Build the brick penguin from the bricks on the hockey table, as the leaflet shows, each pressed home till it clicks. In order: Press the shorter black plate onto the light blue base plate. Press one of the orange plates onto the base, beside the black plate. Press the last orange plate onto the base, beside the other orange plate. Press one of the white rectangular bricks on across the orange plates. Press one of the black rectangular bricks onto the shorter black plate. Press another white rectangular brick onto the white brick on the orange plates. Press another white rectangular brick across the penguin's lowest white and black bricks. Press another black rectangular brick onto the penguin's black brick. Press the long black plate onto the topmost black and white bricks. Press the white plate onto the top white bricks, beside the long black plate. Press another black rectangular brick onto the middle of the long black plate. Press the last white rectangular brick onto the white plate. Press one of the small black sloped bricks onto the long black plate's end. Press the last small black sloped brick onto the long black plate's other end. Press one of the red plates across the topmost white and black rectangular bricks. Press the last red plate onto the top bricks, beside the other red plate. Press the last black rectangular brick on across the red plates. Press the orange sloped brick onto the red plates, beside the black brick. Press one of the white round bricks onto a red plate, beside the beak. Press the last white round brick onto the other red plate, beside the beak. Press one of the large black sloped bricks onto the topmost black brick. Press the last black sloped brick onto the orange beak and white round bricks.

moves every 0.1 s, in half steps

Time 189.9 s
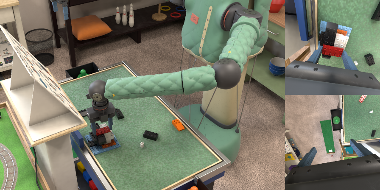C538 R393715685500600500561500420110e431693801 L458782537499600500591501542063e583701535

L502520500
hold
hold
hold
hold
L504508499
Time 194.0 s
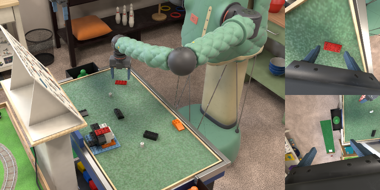C538 R393715685500600500561500420110e431692800 L471794655500600500600500490077e544702559

hold
hold
L502508500500502500500
L502520498500504500500e494514503
L502524498
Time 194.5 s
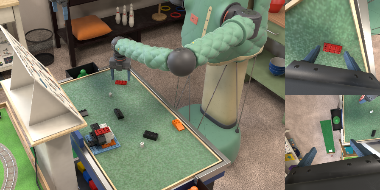C538 R393715685500600500560500420110e431693800 L471796655500600500599500489077e543703559

L502520498
L504518499
L502514500
L502506500
hold
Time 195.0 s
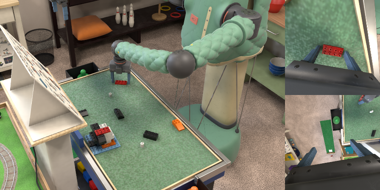C538 R393715685500600500561500420110e431693800 L471801655500600500599500489077e543706559

L502498500500500502460
L502498500500500502460
L502498502500500500460
L502496502500500500460
L502496500500500500490
L504498499500500500490
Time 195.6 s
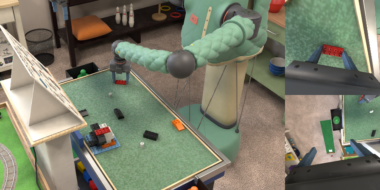C538 R393716685500600500561500420110e431693800 L470801655500600500599500489063e543706559

L504498499500500500490
hold
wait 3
L501490494500498500500
L499480486500496500500
L499474472500494500500
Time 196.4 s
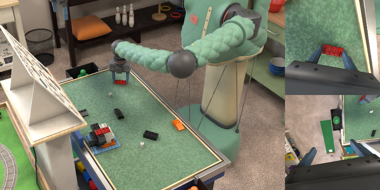C538 R393716685500600500561500420110e431693800 L470800653500600500600500490063e544705558

L497470460500490500500
L494470444500488500500e527488479
L491472430500488500500e532486476
L491476418500488500500
L489480408498488500500
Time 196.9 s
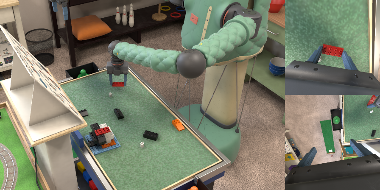C538 R393716685500600500561500420110e431693800 L468793637500600500600500501063e554701551

L488476401498488500500
L487476399500488500500e540498474
L487478399500488502500e538498477
L488478401500488502500e535502479
L487478399500488500500e533500482
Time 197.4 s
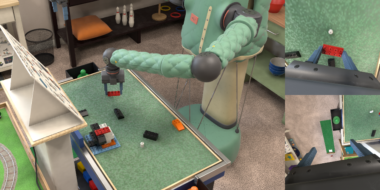C538 R393715685500600500560500420110e431692801 L464787609500600500599500512063e567699543

L488478401498488500500
L487478399498488500500
L487476399500488500500
L487478399500488500500
L488478401498488500500e508500497
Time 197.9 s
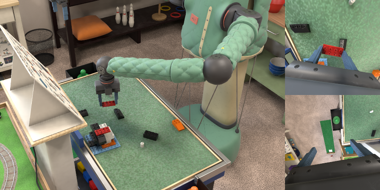C538 R393715685500600500561500420110e431693801 L460783585500600501598500522063e576698538

L487478399498488500500e508502497
L486476403500488500500e498504500
L487478407500488500500
L488480413498488502500
L492490426498488502500
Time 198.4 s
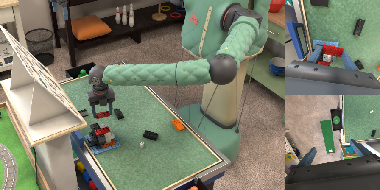C538 R393716685500600500561500420110e431693801 L456777558500600500594500533063e580697537

L495496440500488500500
L496502454500488500500
L498506468498490500500
L500510480498494500500
L502510491e481510508
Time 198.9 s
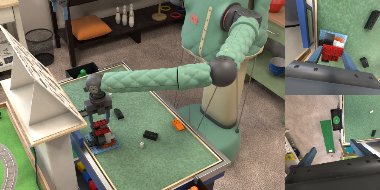C538 R393716685500600500561500420110e431693801 L454778544500600500590500543063e580699537

L504510497
L504508497
hold
hold
hold
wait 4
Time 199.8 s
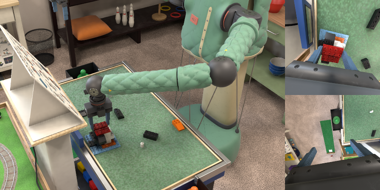C538 R393715685500600500561500420110e431693801 L454781544500600500590500543063e579699537

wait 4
L502500500
L502502500
L504508499
L504512499
L504518499
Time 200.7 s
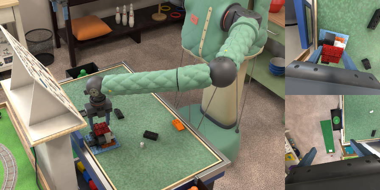C538 R393715685500600500561500420110e431693801 L454781544500600500590500543063e579700537

L504524499
hold
L504522499
hold
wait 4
L504508499
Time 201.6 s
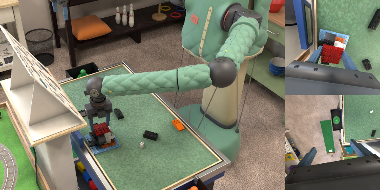C538 R393715685500600500561500420110e431693800 L454782544499600500590501543063e579701537

L504500501502500500510
L504498501
hold
hold
L502492502
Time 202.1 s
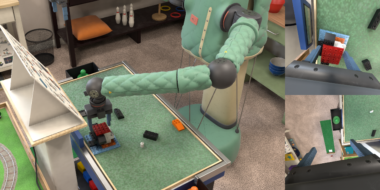C538 R393716684500600500560500420110e431693801 L454783544500600500590500543073e579701537

L502486500
L504480499
L510468500500504500500e491492504
L516456501500508500504e498482502
L527454503500516500500
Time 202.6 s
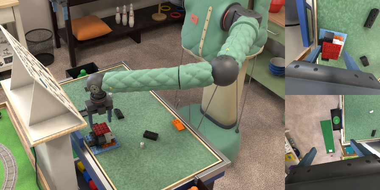C538 R393715684500600500561500420110e431693801 L456776544500600500591500540073e581697536

L540462505500522500500
L554482504500526500500
L568502504500528500500
L578518506500528500500
L589526508500528500500e561516480
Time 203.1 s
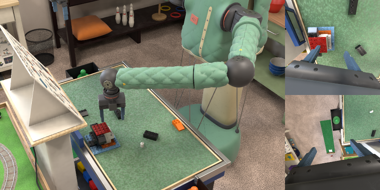C538 R393715684500600500561500420110e431693801 L471773545499600500599501517077e596696531

L594530511500526500500e566516482
L598532510500528500500e568520483
L595534509502528498500e567518488
L593534509502528498500
L583534509500526500500
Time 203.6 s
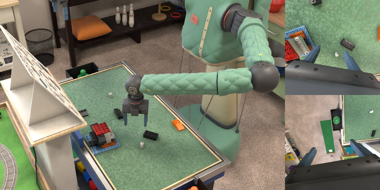C538 R393716685500600500561500420110e431693801 L496783548500600500600500491077e618700527

L572532507500526500500
L560532505502528498500
L545530504500526500500
L529530505500522500500
L519526503500516500500e498512498
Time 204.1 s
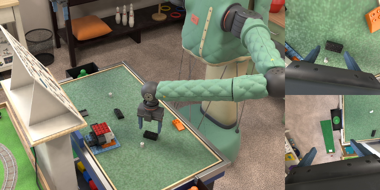C538 R393715684500600500561500420110e431693801 L510791549499600500595501469077e631705526

L509514502e490506500
Le488500500
hold
hold
hold
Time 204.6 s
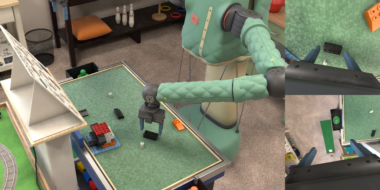C538 R393715684500600500561500420110e431693801 L511794550499600500593500464077e632704526

hold
L500498500
hold
L500498502
hold
hold
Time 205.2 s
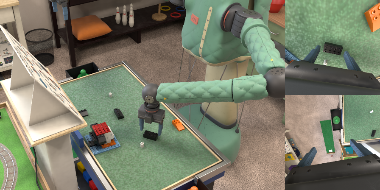C538 R393715684500600500561500420110e431693801 L511794550500600500593500464077e631704526

hold
L500510500
L500522498
L500526500
L502522500
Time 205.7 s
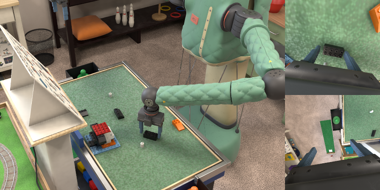C538 R393715684500600500561500420110e431693801 L511799550500600500593500464077e630706526

L502510500
hold
L502498502
L502498502500500500460
L502498500500500500460
L502498500500500500460
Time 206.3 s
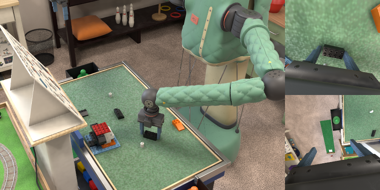C538 R393715684500600500561500420110e431693801 L511800550500600500593500464063e630707526

L502498500500500500460
L502498502500500500490
L502498502500500500490
L502498500500500500490
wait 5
L498488500500504500500
L489474498500508500500
L477460496500514500500
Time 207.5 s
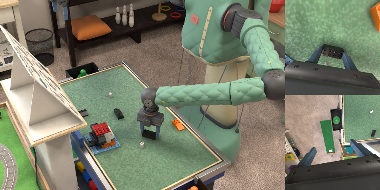C538 R393715684500600500561500420110e431693801 L510798549500600500592500461063e629706526

L466452494500518500500e460482501
Re496500489 L454446492500522500500e448478504
L441448491500524500500e436484506
L431454488500524500500e424494508
L418452487498524500500e415484512
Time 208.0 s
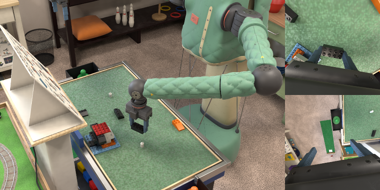C538 R393715684500600500561500420110e431692801 L495785547500600500582500443063e617701527

L416458485498522500500e407490515
L416458485500522502500e410496517
L414456483500524502500e410492521
L416458485498524500500
L418464485498524500500
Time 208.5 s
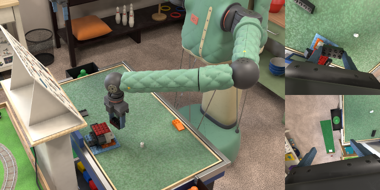C538 R393716685500600500561500420110e431693801 L471774542500600500568500426063e596697531

L424470488500524502500
L437488487500524502500
L449500489498522502500e431514523
L464510492498522500500e445514520
L477514494498520500500e454520517
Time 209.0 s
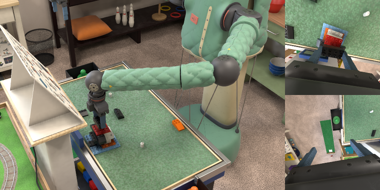C538 R393715684500600500561500420110e431692801 L454772539500600500550500413063e581698536

L487522496500512502500e468524512
L496522499500504502500
L502518500500502500500
L504510499
L504504499
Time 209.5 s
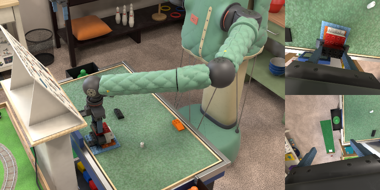C538 R393715685500600500561500420110e431693801 L452778539500600500544500410063e578701537

hold
hold
hold
hold
hold
L504496499
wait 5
L504498501
L504502501
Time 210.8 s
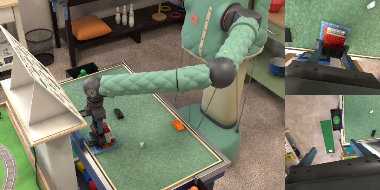C538 R393716685500600500561500420110e431693801 L453778539500600500544500410063e579701537

L504508499
L502512500
L502518500
L502524500
hold
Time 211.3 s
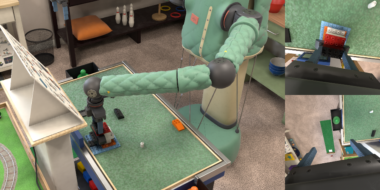C538 R393715685500600500561500420110e431693801 L453779539500600500544500410063e578702537

hold
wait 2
L504508499
L504500501500500500510
L502498502
hold
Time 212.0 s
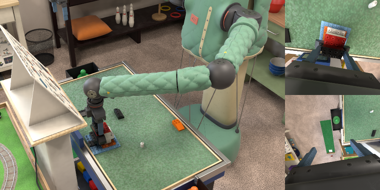C538 R392716684500600500560500420110e431693801 L452780539500600500544500410073e578702537

L504494501
hold
L504488501
L504480499
L504468499
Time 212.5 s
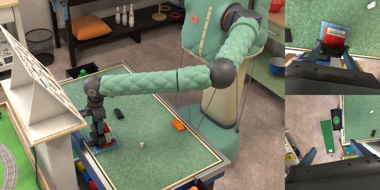C538 R393715685500600500561500420110e431693801 L453777539500600500544500410073e579701537

L506460501500502500473e491488506
L515458505500512500500e496486503
L526466509500522500500e508490499
L539486513500530500500
L550500517500534500500
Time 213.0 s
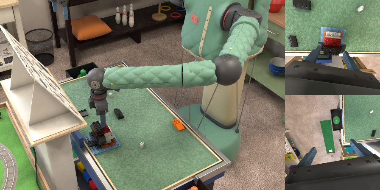C538 R393716685500600500561500420110e431693801 L456770540500600500533500406073e584697535

L567512520500534500500
L576516527502534500500
L585518531502536500500e558514481
L589518532500536500500e560510483
L592520534500534500500e562514484
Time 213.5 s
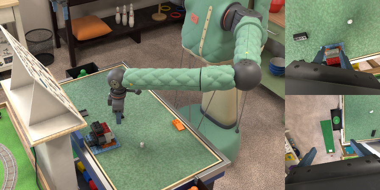C538 R393715684500600500561500420110e431692801 L476774547499600500500500400046e603698529

L596524533502534500500e563514488
L593522532502536498500
L593520532500536498500
L591518532500534500500
L596522533502536500500e568518493
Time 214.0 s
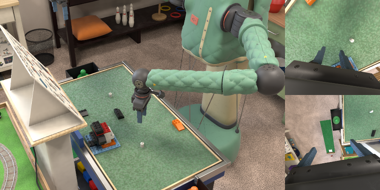C538 R393715684500600500561500420110e431693801 L501780556500600499467499405046e624702526

L594522533502536500500e564514496
L592520534500536500500e563510499
Re495508487 L592522534500536498500
L587520531500534498500e562514503
L580522528502534500500
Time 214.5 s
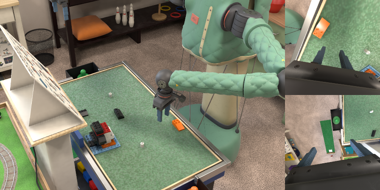C538 R393716685500600500560500420110e431693801 L528787566500600500435499424046e645705526

L568516526502536500500
L557520522500536498500
L542518517500534500500
L528518511500528500500
L520516507500520500500
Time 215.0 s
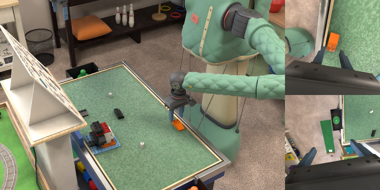C538 R393715684500600500561500420110e431692801 L541793571499600500415500448046e657708528

L509508502500510500500
L504500501
hold
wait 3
L500498502
L498498502
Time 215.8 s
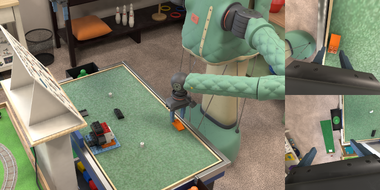C538 R393715684500600500561500420110e431692801 L542794572500600500412500452046e658709528

hold
hold
hold
L500510500
L498522500
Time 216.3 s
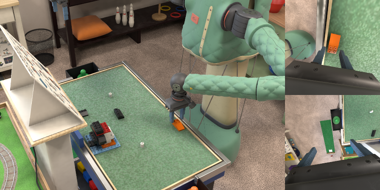C538 R393715684500600500561500420110e431692801 L542796572500600500412500452046e657709528

L498524500e481502495
L500518500
L500508502
L502504502
hold
L502498500500500500460
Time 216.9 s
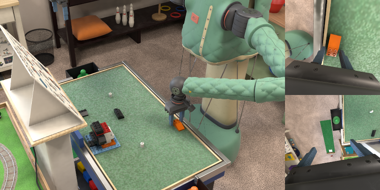C538 R393715684500600500561500420110e431692801 L542800572500600500412500452046e655710528

L502496502500500500460
L502496502500500500460
L502498502500500500460
L502498500500500500490
L502498500500500500490
L500498502500500500490
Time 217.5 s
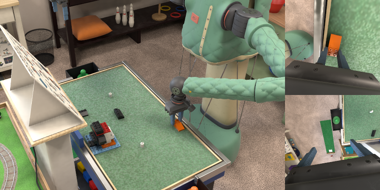C538 R393715684500600500561500420110e431692801 L542800571500600500412500452031e655710528

L500498502
hold
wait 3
L498490498500496500500
L491482496500490500500
L479474494500480500500
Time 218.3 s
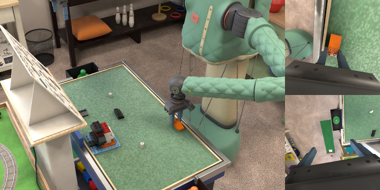C538 R393715684500600500561500420110e431692801 L541798571500600500414500449031e655709528

L468470490500470500500
L455468486500466500500
L446470482498466500500
L433472478498466500500e433486492
L424474473500464502500e424486496
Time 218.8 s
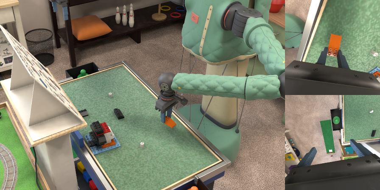C538 R393715684500600500561500420110e431691801 L529791567500600500432500427031e643707526

L422474472500464502500e422490496
L419474470500464500500e420496498
L417470471500466500500e415486502
L420478472498466500500
L420472472498466502500
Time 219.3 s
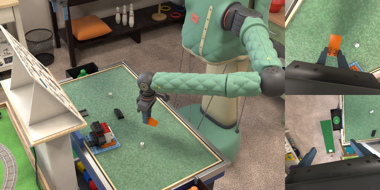C538 R393716684500600500561500420110e431692801 L504784558500600500463500407031e624703526

L419474470500464502500
L419474470500464500500e415492512
L420474472498466500500
L418472473498466502500
L420472472500464502500
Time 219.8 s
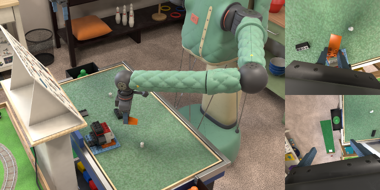C538 R393715685500600500561500420110e431692801 L481777550500600500496500400031e605701529

L428476473500464500500e420500519
L432478476498466500500e420498521
L445486480498466502500e435498520
L454496482498464502500
L465500484500466502500
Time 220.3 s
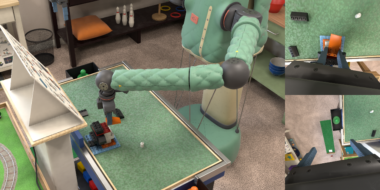C538 R393716685500600500561500420110e431693801 L463774544500600500529500404031e589699533

L474502491500470500500
L487510494500480500500
L495512497
L500510498500498502500
L500506500
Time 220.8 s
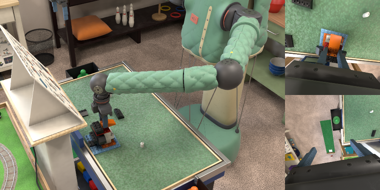C538 R393715685500600500561500420110e431692801 L459777542500600500544500410031e585701534

L502502500
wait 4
L504496499
hold
hold
L504498501
hold
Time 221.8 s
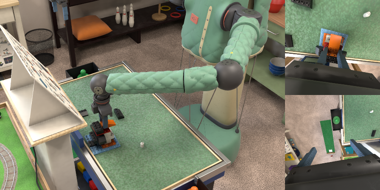C538 R393715685500600500561500420110e431692801 L459777542500600500544501410031e585701534

hold
hold
L502498498
L502500498
L502502500
L502508502
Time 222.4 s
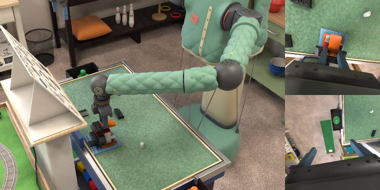C538 R393715685500600500561500420110e431692801 L459778542500600500544501410031e585702534

L504512501
L504518501500500500500
L504522499
L502518502
hold
